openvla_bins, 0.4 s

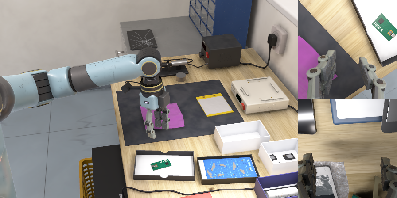R 328 485 520, -1 81 58, 14 58 -80, 104. L 25 95 1115, 11 85 52, -55 49 -68, 43. Camera 781, -3 -81 -59

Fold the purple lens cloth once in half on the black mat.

128 128 128 128 128 128 255 124 108 159 131 76 102 90
